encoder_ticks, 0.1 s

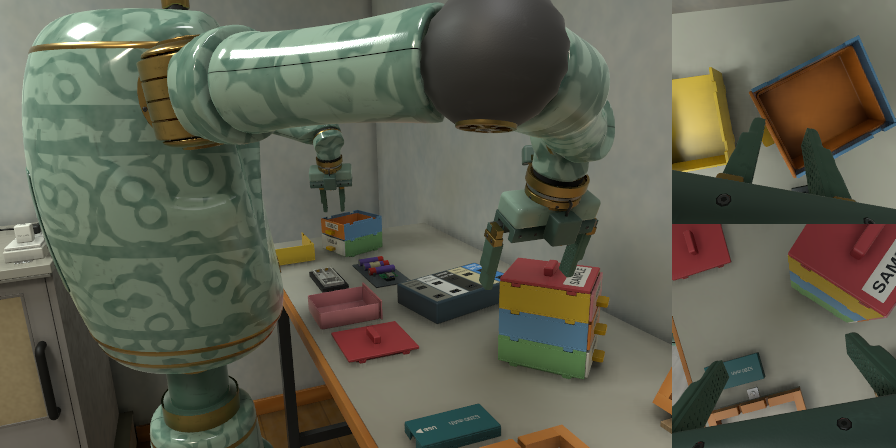R joints 100 62 -110 107 -96 71 -67, 441 -257 200, 3 35 -94, 100 -8 1, 110. L joints 75 80 -92 101 -142 86 72, 410 529 137, 13 30 -95, 93 -37 1, 36. Torso joints 426. Base. Camera 10 -809 454, 28 93 -25, 95 -30 -6
3187,2752,801,3261,961,2860,1288,110,2903,2957,1006,3199,432,3025,2871,36,426,0,0,2048

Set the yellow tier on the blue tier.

3187,2753,801,3262,960,2860,1289,110,2888,3009,1003,3265,435,2972,2815,36,426,0,0,2048
